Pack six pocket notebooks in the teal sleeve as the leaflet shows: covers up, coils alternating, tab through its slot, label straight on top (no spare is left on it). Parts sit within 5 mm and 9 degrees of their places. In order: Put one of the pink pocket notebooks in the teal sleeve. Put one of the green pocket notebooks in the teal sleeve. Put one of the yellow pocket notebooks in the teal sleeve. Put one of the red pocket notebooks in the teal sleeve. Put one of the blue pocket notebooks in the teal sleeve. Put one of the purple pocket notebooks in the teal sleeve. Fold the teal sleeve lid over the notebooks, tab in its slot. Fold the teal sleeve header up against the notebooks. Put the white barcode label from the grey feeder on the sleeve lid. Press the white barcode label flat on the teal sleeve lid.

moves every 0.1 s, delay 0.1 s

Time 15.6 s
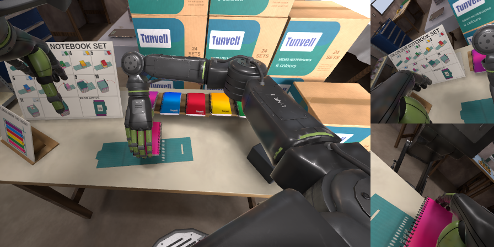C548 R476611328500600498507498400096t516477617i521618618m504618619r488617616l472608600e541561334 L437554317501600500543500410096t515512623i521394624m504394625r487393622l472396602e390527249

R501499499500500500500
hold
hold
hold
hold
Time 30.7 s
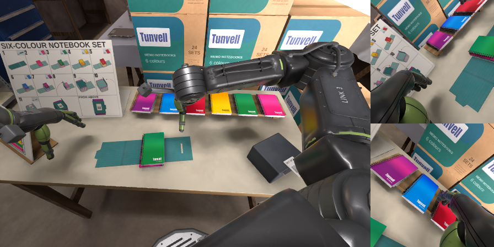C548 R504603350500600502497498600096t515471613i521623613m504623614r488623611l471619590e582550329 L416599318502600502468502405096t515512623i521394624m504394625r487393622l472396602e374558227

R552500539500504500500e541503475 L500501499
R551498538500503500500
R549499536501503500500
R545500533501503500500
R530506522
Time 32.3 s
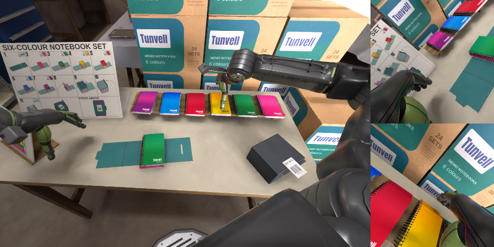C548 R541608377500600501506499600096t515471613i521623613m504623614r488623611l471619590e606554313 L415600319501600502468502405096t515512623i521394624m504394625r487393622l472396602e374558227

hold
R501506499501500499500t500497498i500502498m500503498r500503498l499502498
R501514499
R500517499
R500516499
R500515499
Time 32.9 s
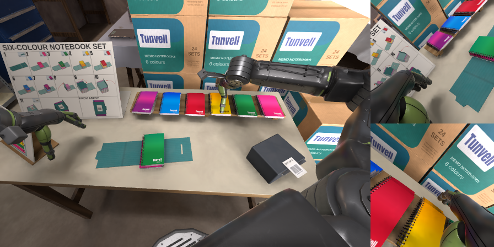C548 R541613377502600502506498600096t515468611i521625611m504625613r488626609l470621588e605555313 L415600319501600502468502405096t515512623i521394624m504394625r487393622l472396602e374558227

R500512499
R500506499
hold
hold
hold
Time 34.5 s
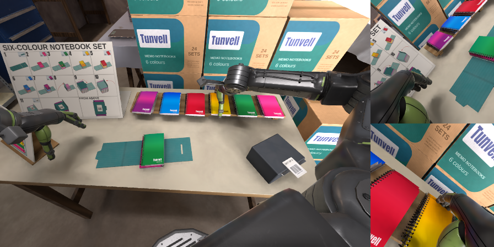C548 R541618377502600502506498600096t517477617i521618617m504618619r487618616l472609599e605557313 L415600319501600502468502405096t515512623i521394624m504394625r487393622l472396602e374558227

R500479499500498500500
R497468497501493500500
R492464492501485500500e506489494 Le500500501
R485472487500477500500t496504501i500489504m500494502r501495502
R480486483500471500500
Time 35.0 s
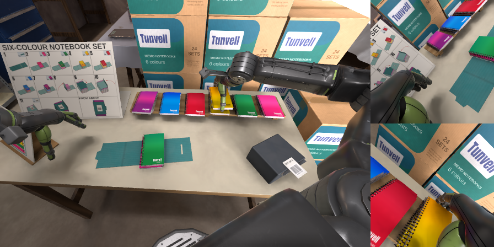C548 R539607376501600502494498600096t517477617i521618617m504618619r487617616l472609599e607554311 L416600319501600502468502405096t515512623i521394624m504394625r487393622l472396602e374558227

R476496481500467500500
R476498481500466500500t495503501
R476498481500466500500
R476499480500467500500
R476499481500467500500
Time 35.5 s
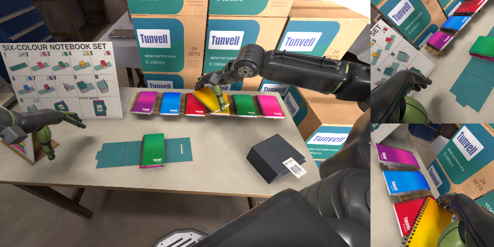C548 R527604367500600501438499578096t515476617i521617617m504618619r488617616l472609599e608553310 L415600319501600502468502405096t515512623i521394624m504394625r487393622l472396602e374558227

R476499482500467501500
R477498482500467501500e488498512 Le500500501
R478499482500466500500e484497514
R477498482501466500500t498504501r500496501
R477499481500467500500
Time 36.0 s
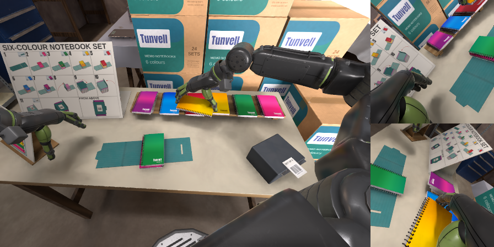C548 R513604357499600500403499526096t514476617i521617617m504618619r488617616l472609599e603553315 L415600319501600502468502405096t515512623i521394624m504394625r487393622l472396602e374558227

R477499481500467500500
R477499482500466500500
R477499482500466500500r501497501
R477499482500466500500e466502518
R477499482501466500500e463500517
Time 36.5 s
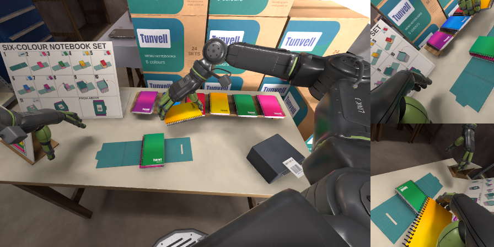C548 R501604347499600499407499463096t515476617i521617617m504618619r488617616l472609599e588555325 L416600319501600502468502405096t515512623i521394624m504394625r487393622l472396602e374558227

R477499482501467500500t498503500r500497501e458502516
R477499481500467500500e456502514
R476499481500466500500
R476500481500466500500
R476499480500467500500
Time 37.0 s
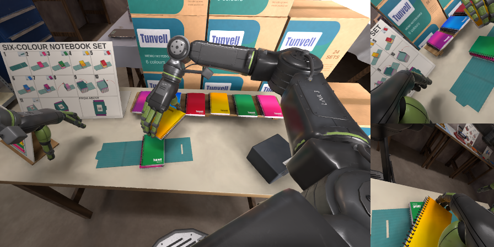C548 R487604338500600499448498414096t515476616i521617617m504618619r488617616l472609599e566556334 L416600319501600502468502405096t515512623i521394624m504394625r487393622l472396602e375558227

R478502482500469500500e452500502
R480506484501471500500t498502501i500489505m501494502r500498501e455501499
R486512488501477500500e466505497
R493518493500486500500e479508497 Le500503501
R499516498500494500500
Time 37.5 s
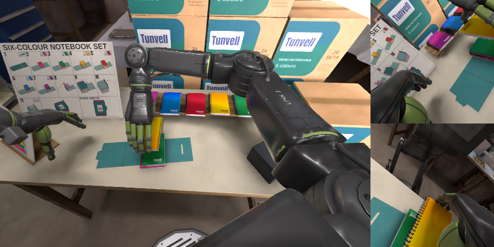C548 R476608329501600498502498400096t515476617i521617618m505618619r488617616l472609599e542558335 L416601319502600502468502405096t515512623i521394624m504394625r487393622l472396602e375558227

hold
hold
hold
R501499500
R501505500
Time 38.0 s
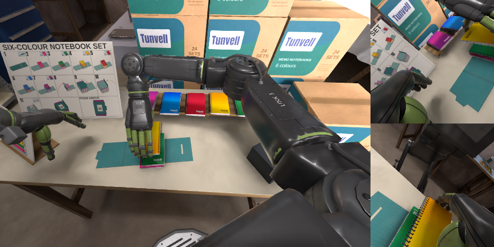C548 R475611329501600498508498400096t515476617i521617618m505618619r488617616l472609599e540559334 L416600318502600502468502405096t515512623i521394624m504394625r487393622l472396602e375559227

R502516499500500501500
R502524498t497501500m500494501r500497501
R502526499
R501522500
R500517499
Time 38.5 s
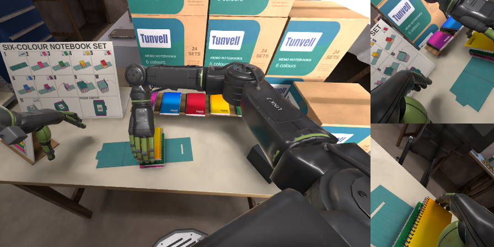C548 R476621329500600498508498400096t515475616i521617618m505617619r488617616l472609599e540564334 L416600319502600502468502405096t515512623i521394624m504394625r487393622l472396602e375559227

R501510499
R502504499500499500500
R501499500
Re498497500
Rt499502500
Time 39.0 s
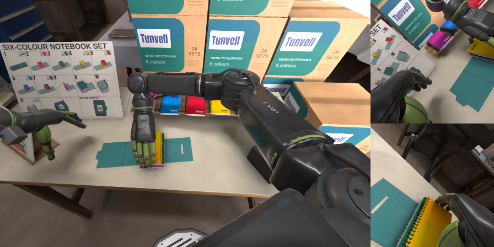C548 R476626328501600498509498400096t515475616i521616618m505617619r488616616l472609599e539567333 L416600319502600502468502405096t515512623i521394624m504394625r487393622l472396602e375559227

hold
hold
hold
hold
R503499500
hold
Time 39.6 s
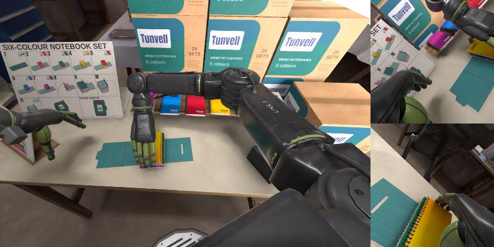C548 R476626329500600498509498400096t516475616i521616618m505617619r488616616l472609599e539567333 L416600319502600502468502405096t515512623i521394624m504394625r487393622l472396602e375559227

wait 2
Rt499501501i500495502m500498501r500499500
Rt501500500i500500501m500500501r500500501
Rt498498498i500502498m500502498r500502498l500502498
Rt501495496i500503497m500504496r500503497l500504497
Rt498495497i500504496m500504496r500505496l500505496
Rt500498499i500505496m500504497r500505497l500506495
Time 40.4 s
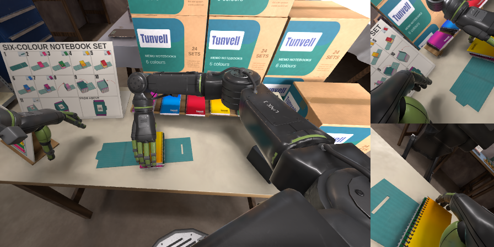C548 R476626329500600498508498400096t515472614i521619616m505619617r488618614l472611597e540567333 L416600319502600502468502405096t515512623i521394624m504394625r487393622l472396602e375559227

Ri500503498l499507494
Rt500501500i500501499
R501492499500501500500t500501500i500499500m499500500
R501480499
R502465500500503500500
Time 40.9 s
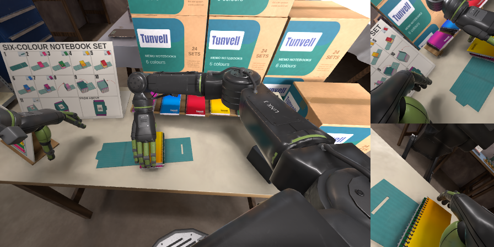C548 R476625329501600498508498400096t515470613i521623613m504623615r488623611l471619590e540566333 L416600319502600502468502405096t515512623i521394624m504394625r487393622l472396602e375559227

R502454500500504500500e506476503
R505457503500510500500
R509470509500519500500
R513484514499527500500
R515493516499531500500
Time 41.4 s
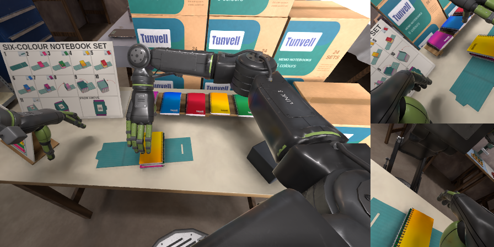C548 R478606331500600498491498400096t515471613i521622613m504623615r488623611l471619590e547557335 L416600319502600502468502405096t515512623i521394624m504394625r487393622l472396602e375559227

R515498517500532500500e538498498
R515499517500532500500e538496496
R515498516500532501500e538498494
R514499516500532501500e537500492
R514499516500533500500e535496491
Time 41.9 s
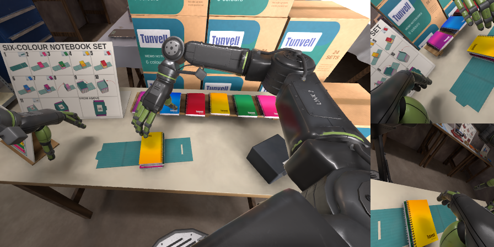C548 R485604340499600498436498423096t515471613i521622613m504623615r488623611l471619590e567556333 L416600319502600502468502405096t515512623i521394624m504394625r487393622l472396602e375559227

R514499516500532500500
R514498516500532500500
R514499515500532500500
R514499515500532500500
R513498515500532500500
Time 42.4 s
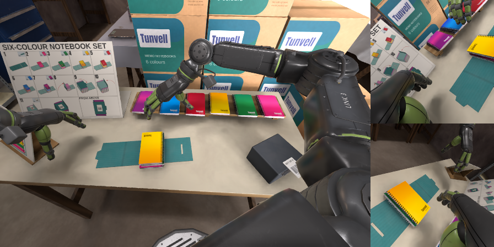C548 R493604349499600500403499475096t515471613i521622613m504623615r488623611l471619590e584554328 L416600319502600502468502405096t515512623i521394624m504394625r487393622l472396602e374559227

R513499515500532500500e518492490
R513499515500532500500e515491491
R513499515500532501500
R513499515500533500500
R513498515500533500500
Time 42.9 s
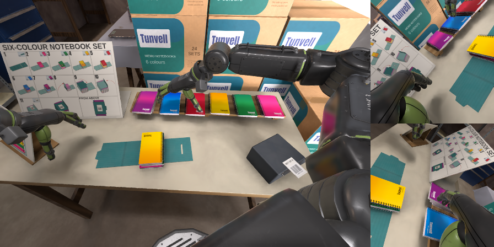C548 R500604358499600501407499536096t515471613i521622613m504623615r488623611l471619590e594550322 L416600319502600502468502405096t515512623i521394624m504394625r487393622l472396602e374559227

R513499516500533500500
R513499516499532500500
R514499517499532500500
R514499517500532500500e491495505
R514500516500533500500
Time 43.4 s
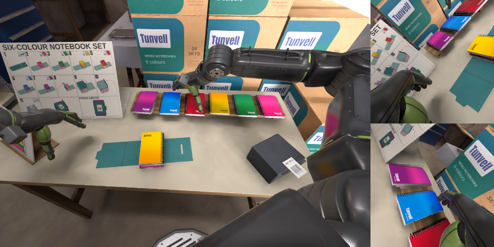C548 R508604368500600501445499584096t515471613i521622613m504623615r488623611l471619590e594550322 L416600319501600502468502405096t515512623i521394624m504394625r487393622l472396602e374559227

R513499516500532500500
R513500516500531500500
R510504512500525499500
R505510506500517499500
R502510502500510500500
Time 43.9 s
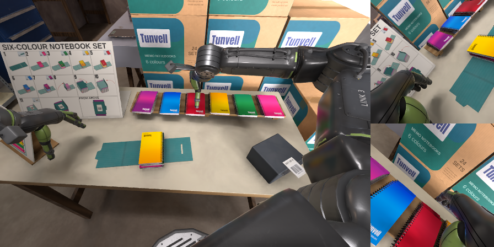C548 R515605376500600502499498600096t515471613i521622613m504623615r488623611l471619590e588549325 L416600319501600502468502405096t515512623i521394624m504394625r487393622l472396602e374559227

hold
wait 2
R500499499
hold
hold
R499499498
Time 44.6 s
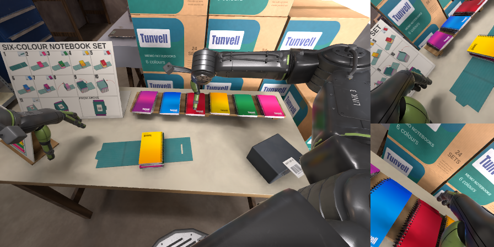C548 R516608377501600502508498600096t515471613i521622613m504623615r488623611l471619590e586550326 L416600319501600502468502405096t515512623i521394624m504394625r487393622l472396602e374559227

hold
R500499499
hold
R501501499t500497498i500503498m500502498r500503498l500502498
R501510500500501499500
R501519501
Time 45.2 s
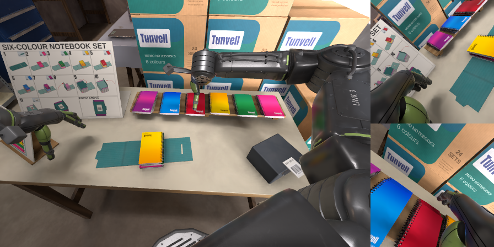C548 R515608377501600502508498600096t515469612i521624612m504624614r488625610l471620589e586550326 L416600319501600502468502405096t515512623i521394624m504394625r487393622l472396602e374559227

R500523500e497507502
R500520499e496506502
R500511499e498503501
hold
hold
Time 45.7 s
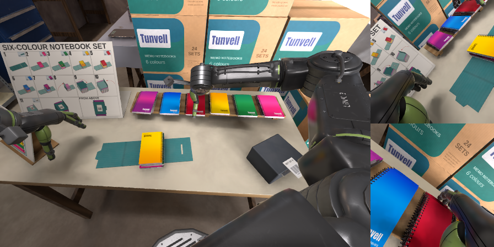C548 R516618377502600502509498600096t515468611i521625611m504625613r488626609l471621588e584553327 L416600319502600502468502405096t515512623i521394624m504394625r487393622l472396602e374559227

R501499499
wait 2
R500499499t500507506i500488509m500488509r500487509l501489510
Rt500512508
Rt500511506i500487508m500488508r500487508l501489509
Rt500505503i500498500m500500499r500498501l500497502
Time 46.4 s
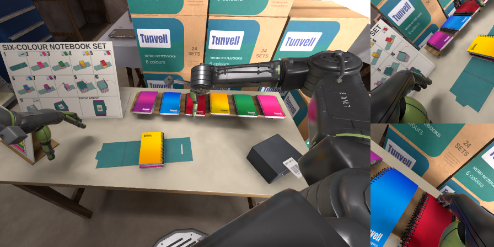C548 R516618377502600502509498600096t515473615i521617618m504617620r488617616l471612596e584553327 L416600319501600502468502405096t515512623i521394624m504394625r487393622l472396602e374559227

Rt500503501i500498500m500500498r500498501
Rt499508503i500496501m500499498r500498501
Rt499509503i500494502m500497500r500497501
Ri500493503r500495501
Rt497505502i500491504m501494502r500494502
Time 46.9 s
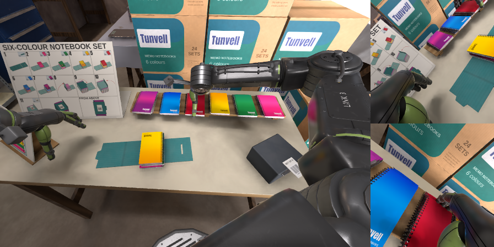C548 R516618377502600502509498600096t516476617i521618617m504618618r488617617l471609598e584553328 L416600319501600502468502405096t515512623i521394624m504394625r487393622l472396602e374559227

Rt496504501i500490504r500495502
R500492499r501496501
R500479499
R495468493
R486465480500498500500
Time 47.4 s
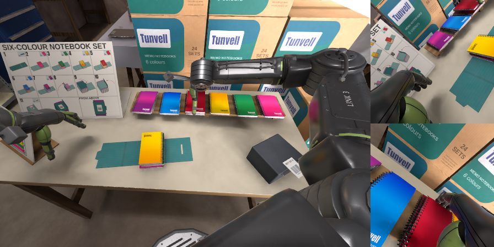C548 R515613377502600502509498600096t516477617i521618617m504618618r488618615l471609598e585552327 L416600319502600502468502405096t515512623i521394624m504394625r487393622l472396602e374559227

R475473467500496500500e486487505
R465487456500496500500e476490509
R460497450500496500500t497503501r500497501e466496512
R459499448499495500500e462498512
R458499448499495500500e455497511
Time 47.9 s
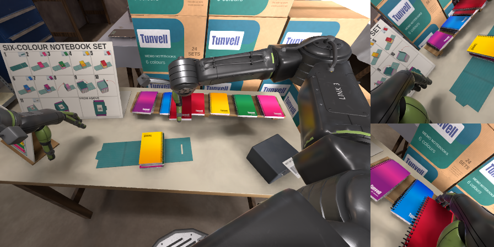C548 R498604356501600502502498600096t515476617i521618617m504618618r488618615l471609598e576547331 L416600319502600502468502405096t515512623i521394624m504394625r487393622l472396602e375559227

R459500447499495500500e448498508
R462502450500495500500e448500505
R466506456500496500500e453503503
R475512468499497500500
R488518484499498500500
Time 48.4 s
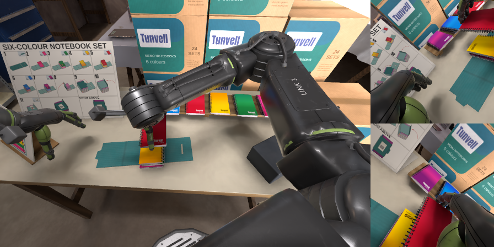C548 R477606331501600502494498600096t515476617i521617617m504618619r488618615l471609598e550546335 L416600319502600502468502405096t515512623i521394624m504394625r487393622l472396602e375559227

R498516495
R501508499t498502500m500494502
hold
hold
hold
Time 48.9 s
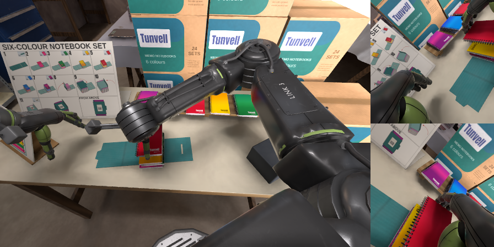C548 R474611328501600502492498600096t515476616i521617617m504618619r488618615l471609598e544550335 L416600319502600502468502405096t515512623i521394624m504394625r487393622l472396602e375559227

hold
R502499500
R503499501
hold
hold
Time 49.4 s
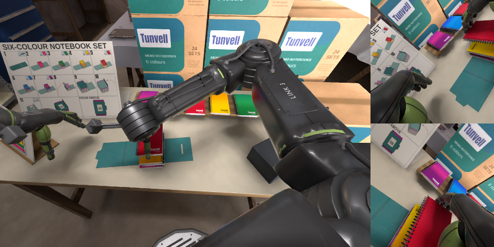C548 R475611329501600502492498600096t515476616i521617617m504618619r488618615l471609598e545550335 L416600319502600502468502405096t515512623i521394624m504394625r487393622l472396602e375559227

hold
R500508500
R500517501
R500521501
R501519500500500500500
